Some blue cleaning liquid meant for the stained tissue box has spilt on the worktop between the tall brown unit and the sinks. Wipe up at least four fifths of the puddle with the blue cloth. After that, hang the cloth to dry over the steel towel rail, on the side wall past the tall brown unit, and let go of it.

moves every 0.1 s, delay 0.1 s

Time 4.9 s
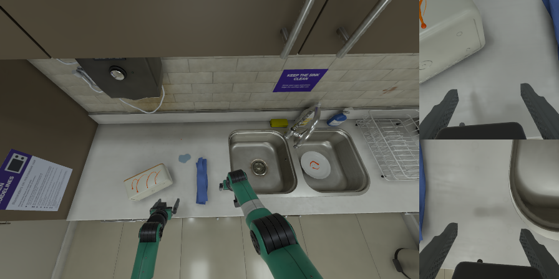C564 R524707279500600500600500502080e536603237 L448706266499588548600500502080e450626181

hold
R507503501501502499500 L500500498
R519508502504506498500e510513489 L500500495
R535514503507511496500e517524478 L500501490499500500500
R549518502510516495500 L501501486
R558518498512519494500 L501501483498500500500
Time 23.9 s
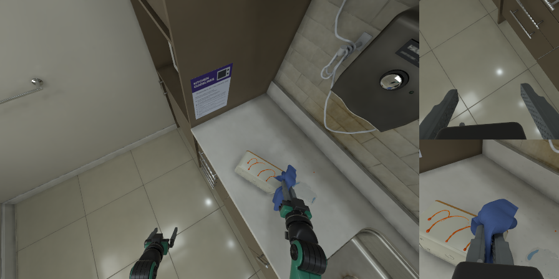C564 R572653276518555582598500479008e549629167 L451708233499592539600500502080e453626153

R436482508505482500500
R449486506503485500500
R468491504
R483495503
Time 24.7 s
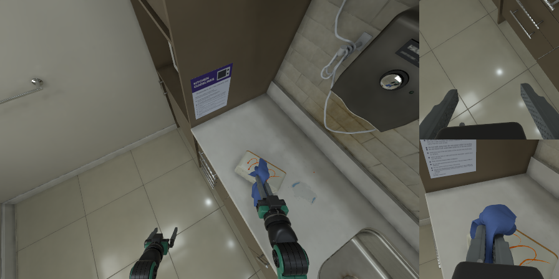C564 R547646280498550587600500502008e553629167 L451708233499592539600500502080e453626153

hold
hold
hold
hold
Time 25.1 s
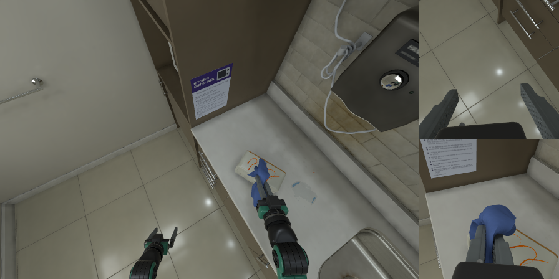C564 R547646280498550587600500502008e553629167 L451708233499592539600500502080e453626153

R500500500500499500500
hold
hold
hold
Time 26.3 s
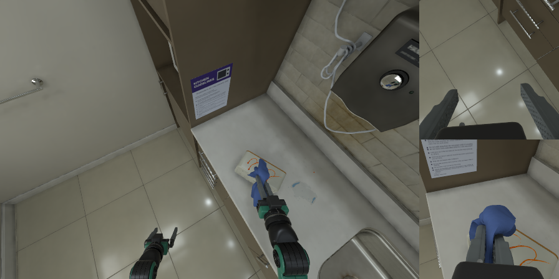C564 R548646280498550587600500503008e553629167 L451708233499592539600500502080e453626153

R556508500499513500500
R568510499499516500500
R575510499499518500500
R578511498498518500500
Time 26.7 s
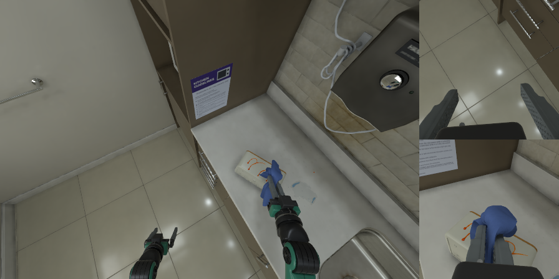C564 R562648280507550586600501492008e550629167 L451708233499592539600500502080e453626153

R579511499498518500500
R577514498497518500500
R573520498496518500500
R562530496493516501500
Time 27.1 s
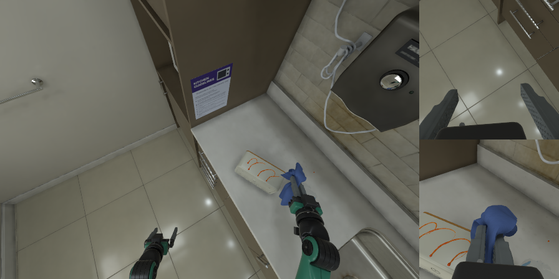C564 R586652280522552583597501474008e548630173 L451708233499592539600500502080e453626153

R549540496490513503500
R532548495488509504500
R518552495487506505500
R507553495486503506500
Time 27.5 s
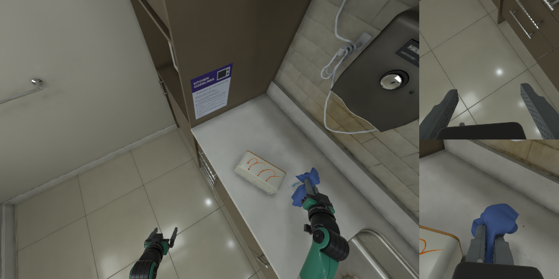C564 R602662279532559574592500460008e551631181 L451708233499592539600500502080e453626153

R502553494486502506500
R499553494486501507500
R498552494486500506500
R497552494486500506500
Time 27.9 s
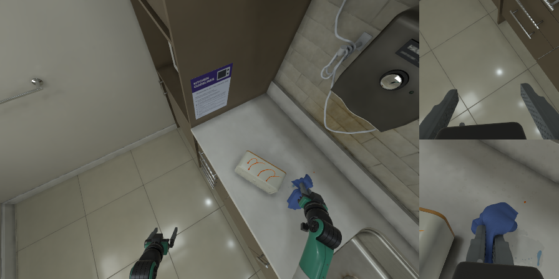C564 R604679277530571564591500458008e554631186 L451708233499592539600500502080e453626153

R498551495486500506500
R497552495486500506500
R497550495487500506500
R497544495488500506500
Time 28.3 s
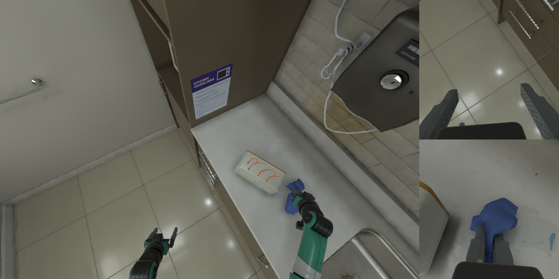C564 R604695275525581553591500458008e558630192 L451708233499592539600500502080e453626153

R498536495491501505500
R499523496494501503500
hold
hold
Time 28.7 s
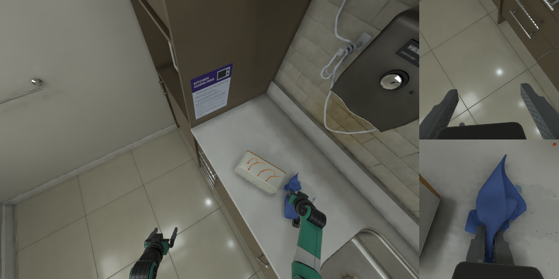C564 R603707274520587544591501458008e562628199 L451708233499592539600500502080e453626153

R499502499499500500500
hold
hold
hold
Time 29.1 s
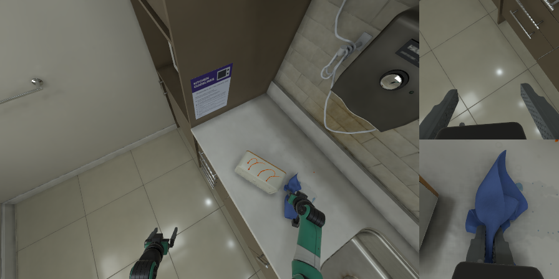C564 R603708274520588544591500458008e562628200 L451708233499592539600500502080e453626153

hold
hold
hold
hold
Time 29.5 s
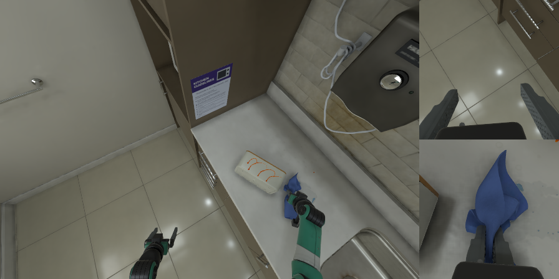C564 R603708274520588544591500458008e562628200 L451708233499592539600500502080e453626153

hold
hold
hold
hold
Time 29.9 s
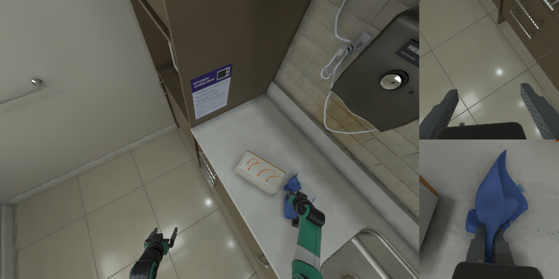C564 R603708274520588543591500458008e562628200 L451708233499592539600500502080e453626153

hold
hold
hold
hold
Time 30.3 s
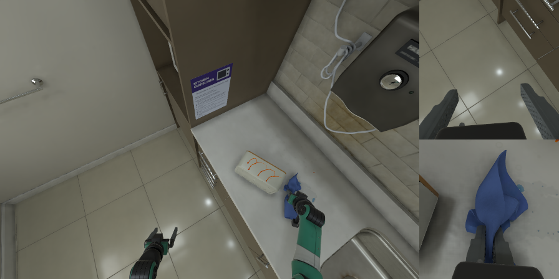C564 R603708274520588543591500458008e562628200 L451708233499592539600500502080e453626153

hold
hold
hold
hold
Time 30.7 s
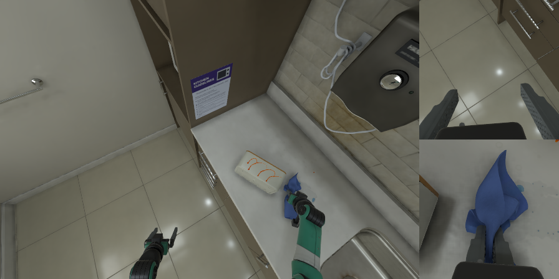C564 R603708274520588543591500458008e562628200 L451708233499592539600500502080e453626153

hold
hold
hold
hold
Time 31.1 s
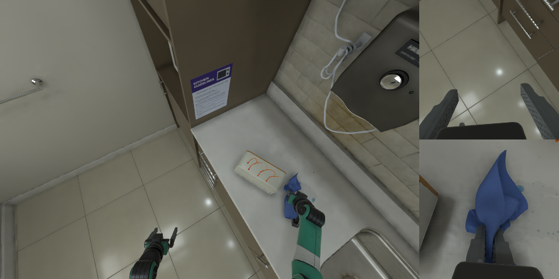C564 R603708274520588543591500458008e562628200 L451708233499592539600500502080e453626153

hold
hold
hold
R504502495
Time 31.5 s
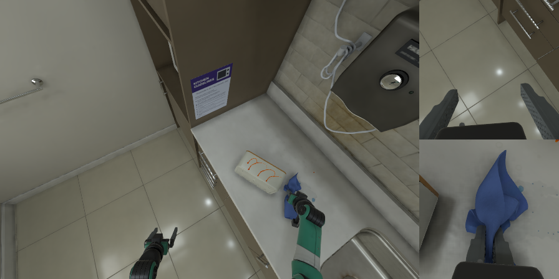C564 R603708274520588543591500458008e562628200 L451708233499592539600500502080e453626153

R508502491499502501500
R512502488
R513502486499503500500
R514502485499503500500
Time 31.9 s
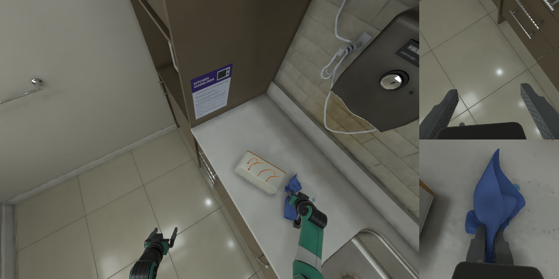C564 R605708272520588543590501457008e563628199 L451708233499592539600500502080e453626153

R514502485499503500500
R515502484499503500500
R515502484499503500500
R515502484499503500500
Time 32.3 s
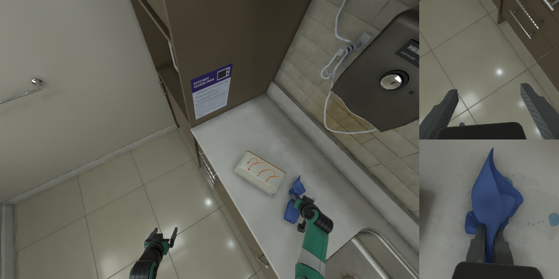C564 R609708269521588542589500455008e563628198 L451708233499592539600500502080e453626153

R514502485499503500500
R514502485499503500500
R514503485499503500500
R514503484499503500500
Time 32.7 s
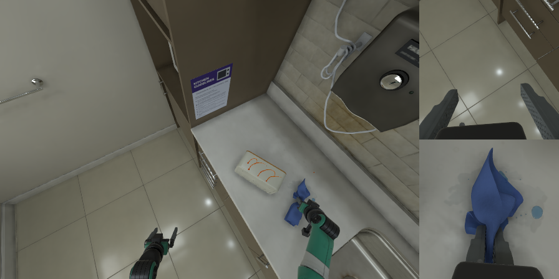C564 R614708264522588542588500453008e564629196 L451708233499592539600500502080e453626153

R515503484499503500500
R514503484499503500500
R514503484499503500500
R514503484499503500500
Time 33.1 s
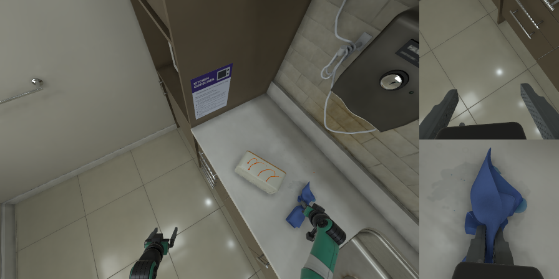C564 R618708260523588541587500451008e565629195 L451708233499592539600500502080e453626153

R514502484499503500500
R515499484500503500500
R514492486502503498500
R512474490508502495500
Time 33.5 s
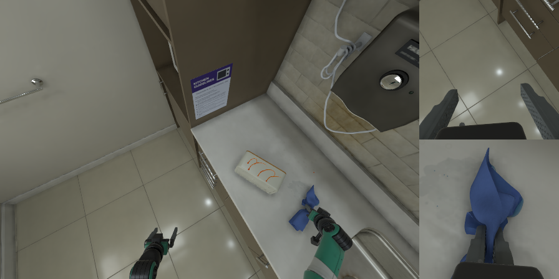C564 R622708256524588540586500448008e566629194 L451708233499592539600500502080e453626153

R507453496514501492500
R497437503519497490500
R486429509521494489500
R477427513522491488500
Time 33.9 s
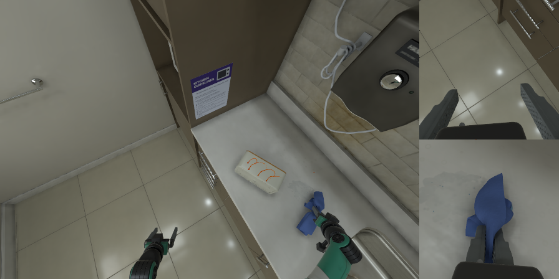C564 R625697254530582549585501448008e560630189 L451708233499592539600500502080e453626153

R471426515523490488500
R464428516522489489500
R458431518521488491500
R449439520517486493500
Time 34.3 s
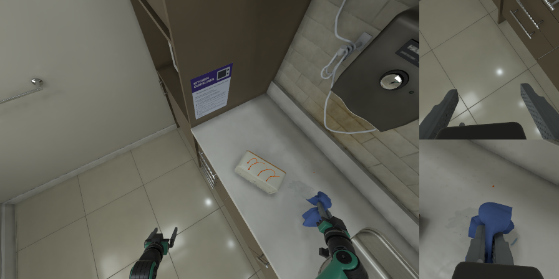C564 R617676258533565569590501456008e548631180 L451708233499592539600500502080e453626153

R441447521514486494500
R433458522510485496500
R428468523507485498500
R425476523504485499500
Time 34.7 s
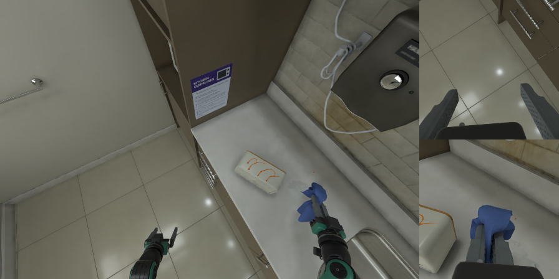C564 R598657265526550582596500470008e540629169 L451708233499592539600500502080e453626153

R423481523502485500500
R422483522501485500500
R422484522500485501500
R422484522500486501500
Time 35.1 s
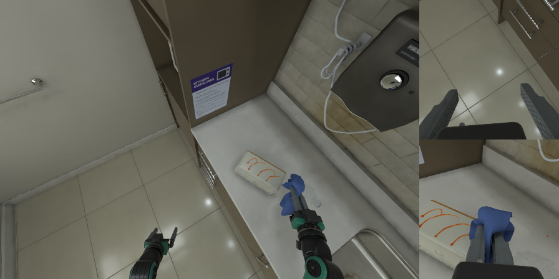C564 R576651272513549586599500485008e544628162 L451708233499592539600500502080e453626153

R424485522500486501500
R434487519500488500500
R447490514500490500500
R466493509
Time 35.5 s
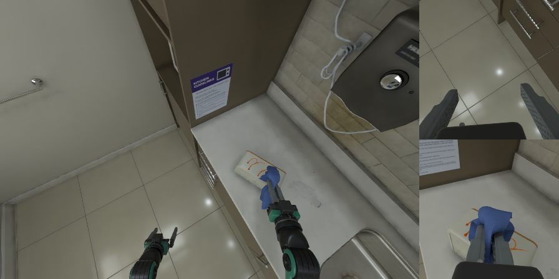C564 R556648277503549587600500496008e551628164 L451708233499592539600500502080e453626153

hold
hold
hold
R499500500500499500500
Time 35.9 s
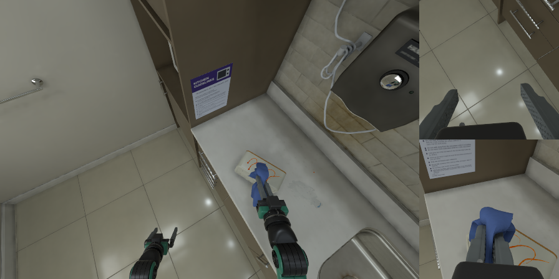C564 R548646280499549587600500502008e553629167 L451708233499592539600500502080e453626153

hold
hold
hold
hold
